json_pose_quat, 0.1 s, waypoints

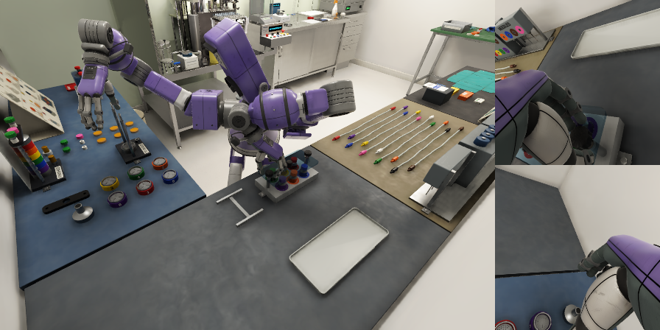R 402 -418 307, 0 0 -100, 100 0 0, 96, tips 15 -12 123, 21 106 124, 4 106 125, -13 107 122. L 385 69 100, 0 0 -100, -13 -99 0, 32, tips 15 -24 124, 24 -71 125, 6 -70 125, -10 -40 66. Base. Camera 1034 27 672, -77 -4 -64, -6 100 1
{"right": {"position": [0.402, -0.418, 0.307], "rotation": [0.000, 0.707, 0.707, 0.000], "gripper": 0.096, "thumb": [0.015, -0.012, 0.123], "index": [0.021, 0.106, 0.124], "middle": [0.004, 0.106, 0.125], "ring": [-0.013, 0.107, 0.122]}, "left": {"position": [0.385, 0.069, 0.100], "rotation": [0.001, 0.998, -0.067, 0.001], "gripper": 0.032, "thumb": [0.015, -0.024, 0.124], "index": [0.024, -0.071, 0.125], "middle": [0.006, -0.070, 0.125], "ring": [-0.010, -0.040, 0.066]}, "base": [0.000, 0.000, 0.000]}

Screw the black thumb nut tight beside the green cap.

{"left": {"rotation": [0.001, 0.998, -0.069, 0.000], "gripper": 0.026, "thumb": [0.015, -0.028, 0.124], "index": [0.024, -0.067, 0.125], "middle": [0.006, -0.065, 0.125]}}
